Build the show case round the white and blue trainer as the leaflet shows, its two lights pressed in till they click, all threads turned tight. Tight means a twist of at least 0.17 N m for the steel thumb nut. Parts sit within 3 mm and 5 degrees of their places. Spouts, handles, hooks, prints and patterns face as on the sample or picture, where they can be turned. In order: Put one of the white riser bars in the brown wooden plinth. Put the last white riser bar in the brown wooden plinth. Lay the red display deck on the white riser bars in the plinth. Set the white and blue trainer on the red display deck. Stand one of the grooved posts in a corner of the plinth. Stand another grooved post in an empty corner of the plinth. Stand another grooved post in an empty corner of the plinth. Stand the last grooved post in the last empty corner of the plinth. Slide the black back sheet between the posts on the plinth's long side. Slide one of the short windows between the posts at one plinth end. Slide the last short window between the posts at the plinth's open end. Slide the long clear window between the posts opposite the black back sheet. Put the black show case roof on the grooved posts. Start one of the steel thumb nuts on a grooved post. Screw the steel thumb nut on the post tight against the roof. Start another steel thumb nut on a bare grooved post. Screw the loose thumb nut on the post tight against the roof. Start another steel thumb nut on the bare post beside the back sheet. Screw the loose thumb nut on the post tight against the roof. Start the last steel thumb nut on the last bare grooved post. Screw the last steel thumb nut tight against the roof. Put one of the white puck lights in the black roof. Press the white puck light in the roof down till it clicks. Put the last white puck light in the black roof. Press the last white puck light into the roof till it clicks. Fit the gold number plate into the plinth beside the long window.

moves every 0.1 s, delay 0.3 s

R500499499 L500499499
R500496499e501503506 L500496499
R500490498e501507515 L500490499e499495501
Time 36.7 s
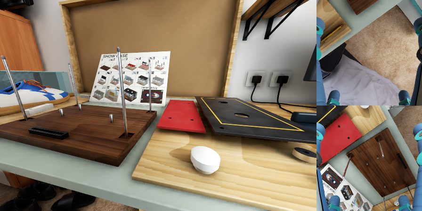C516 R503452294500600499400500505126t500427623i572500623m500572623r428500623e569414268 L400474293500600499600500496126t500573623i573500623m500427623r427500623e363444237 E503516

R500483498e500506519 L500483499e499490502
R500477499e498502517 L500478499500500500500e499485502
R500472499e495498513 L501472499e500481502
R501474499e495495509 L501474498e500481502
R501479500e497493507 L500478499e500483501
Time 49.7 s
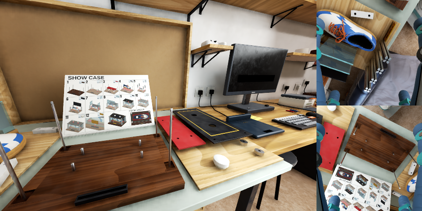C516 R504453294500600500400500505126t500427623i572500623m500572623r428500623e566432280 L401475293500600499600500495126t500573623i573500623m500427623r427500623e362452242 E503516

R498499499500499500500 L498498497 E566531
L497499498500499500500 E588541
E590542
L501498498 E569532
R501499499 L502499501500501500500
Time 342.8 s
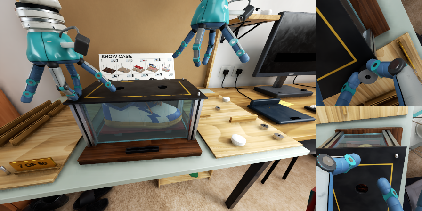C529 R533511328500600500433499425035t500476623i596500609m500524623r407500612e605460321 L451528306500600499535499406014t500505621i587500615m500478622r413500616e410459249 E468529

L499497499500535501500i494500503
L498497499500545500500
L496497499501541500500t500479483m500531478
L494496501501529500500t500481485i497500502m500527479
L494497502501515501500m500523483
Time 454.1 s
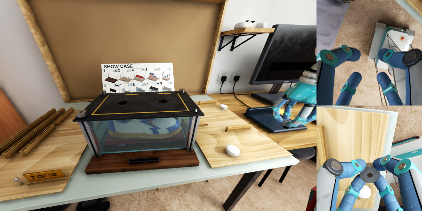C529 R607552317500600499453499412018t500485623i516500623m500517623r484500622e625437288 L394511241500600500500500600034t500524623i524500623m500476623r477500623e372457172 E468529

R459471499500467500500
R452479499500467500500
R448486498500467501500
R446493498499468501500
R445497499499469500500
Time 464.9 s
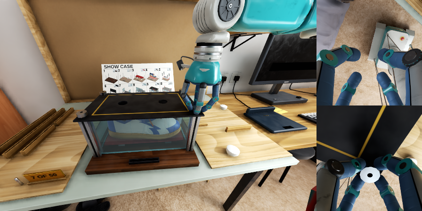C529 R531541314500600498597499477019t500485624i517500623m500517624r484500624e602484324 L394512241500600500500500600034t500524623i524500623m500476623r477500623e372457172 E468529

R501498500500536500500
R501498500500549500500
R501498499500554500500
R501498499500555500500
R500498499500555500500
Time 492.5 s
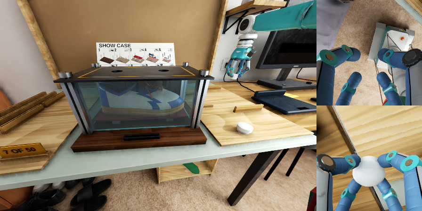C529 R604531393501600501445500583033t500477623i523500622m500523623r477500622e609480321 L394485241500600500500500600034t500524623i524500623m500476623r477500623e373449174 E468529

R500470499
R500479499
R501489500
R501496500
hold
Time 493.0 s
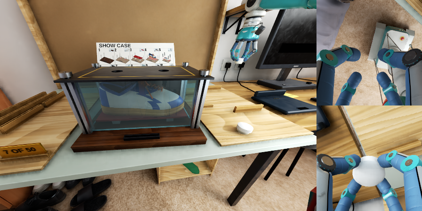C529 R604513393501600501445500583033t500477623i523500622m500523623r477500622e608472322 L394485241500600500500500600034t500524623i524500623m500476623r477500623e373449174 E468529

hold
Re501496499 Le500500500
R500498500
Re501490499 Le500500499
Re501489498
R500497499e501489498
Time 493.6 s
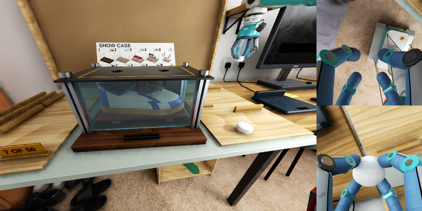C529 R604511393501600501445500583033t500477623i523500622m500523623r477500622e608470322 L394485241500600500500500600034t500524623i524500623m500476623r477500623e373449174 E468529

Re500489499
R500498500
Re499492498
Re498487499
R501497500501499499500
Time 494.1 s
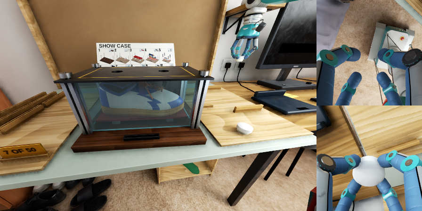C529 R604511393501600500445500584033t500477623i523500622m500523623r477500622e608465321 L394485241500600500500500600034t500524623i524500623m500476623r477500623e373449174 E468529

Re499492500
R500499500500500500500
R500498499e499494499
hold
hold
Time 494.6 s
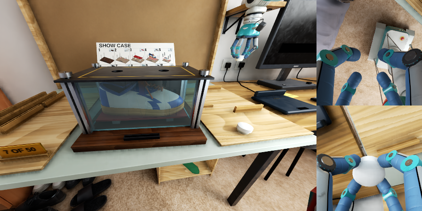C529 R604511393501600501445500583033t500477623i523500622m500523623r477500622e607460321 L394485241500600500500500600034t500524623i524500623m500476623r477500623e373449174 E468529

hold
R500497500
R500488500
R498479498
R485480492
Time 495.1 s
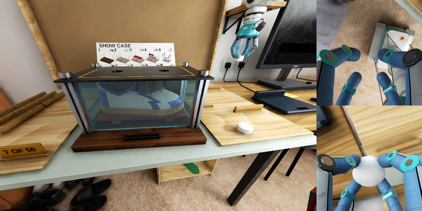C529 R604511393501600501445500583033t500477623i523500622m500523623r477500622e607459321 L394485241500600500500500600034t500524623i524500623m500476623r477500623e373449174 E468529

R470486485
R460492480
R455496478
R453498478500500500500
R453498478
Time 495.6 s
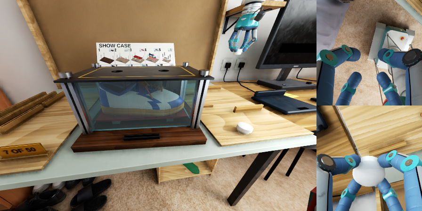C529 R595504389501600501445500583033t500477623i523500622m500523623r477500622e608455319 L394485241500600500500500600034t500524623i524500623m500476623r477500623e373449174 E468529

R454498478e496495501
R454499477500500500500
R453498477 L500498499
R453498477
R454499478
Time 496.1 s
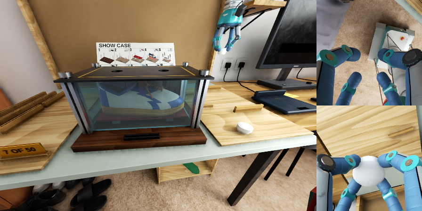C529 R569503377501600501445500583033t500477623i523500622m500523623r477500622e610453317 L394485241500600500500500600034t500524623i524500623m500476623r477500623e373449174 E468529

R453498478
R453498477
R453499477e477496511
R454498477
R454498477
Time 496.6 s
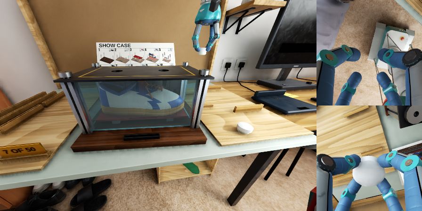C529 R543503364502600500445501584033t500477623i523500622m500523623r477500622e602452322 L394485241500600500500500600034t500524623i524500623m500476623r477500623e373449174 E468529

R453499477500500501500
R453498478
R453498477
R454499476
R454498477e459496504
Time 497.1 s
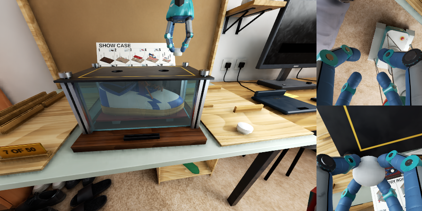C529 R517503352501600500445500584033t500477623i523500622m500523623r477500622e586452329 L394485241500600500500500600034t500524623i524500623m500476623r477500623e373449174 E468529

R454498477
R454498476
R455499477
R457502478t500520490i473499485m500472485r527499485
R462506481
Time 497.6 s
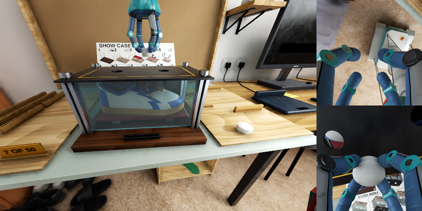C529 R491503339501600500445500584033t500477623i523500622m500523623r477500622e564451332 L394485241500600500500500600034t500524623i524500623m500476623r477500623e373449174 E468529

R476511488
R490514495
R498510498
hold
R501499499
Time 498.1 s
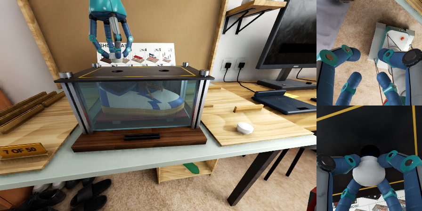C529 R472507330501600501445500583033t500477623i523500622m500523623r477500622e544453330 L394485241500600500500500600034t500524623i524500623m500476623r477500623e373449174 E468529

hold
hold
hold
R501503498
R501507498
R501508499
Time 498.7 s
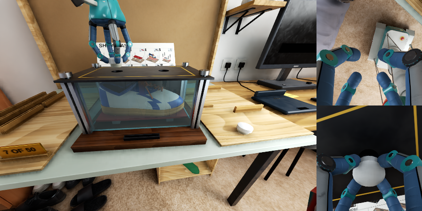C529 R472509330501600500445500584033t500477623i523500622m500523623r477500622e543455330 L394485241500600500500500600034t500524623i524500623m500476623r477500623e373449174 E468529

R500507499
R500507498i473499485r527499485e499501500
R501505499i473499485r527499485
R501502499i473499485r527499485
Ri473499485r527499485
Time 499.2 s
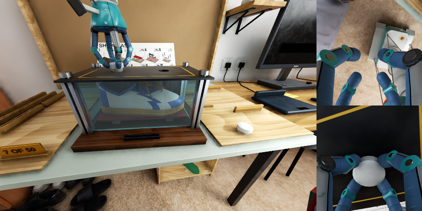C529 R472513330501600501445500584033t500477623i523500622m500523623r477500622e543457330 L394485241500600500500500600034t500524623i524500623m500476623r477500623e373449174 E468529

Ri473499485r527499485
Ri473499485r527499485
Rt500516493i479499490m500478490r521499490
Rt500505498i492500497m500492497r508500497
Rt500499500i501500500m500501500r499500500
Rt500498500i502500500m500502500r498500500
Rt500497500i503500500m500503500r497500500
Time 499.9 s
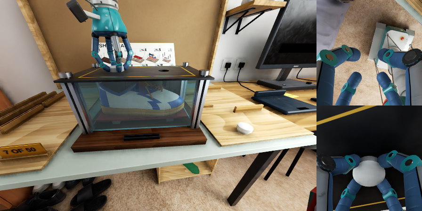C529 R472515329501600500445500584033t500477623i523500622m500523623r477500622e543457330 L394485241500600500500500600034t500524623i524500623m500476623r477500623e373449174 E468529

Rt500497500i503500500m500503500r497500500
hold
Ri502500500m500503500
R500498500t500499500i502500500r499500500
R500495500t500499500r499500500
R500491500r499500500
R501489500
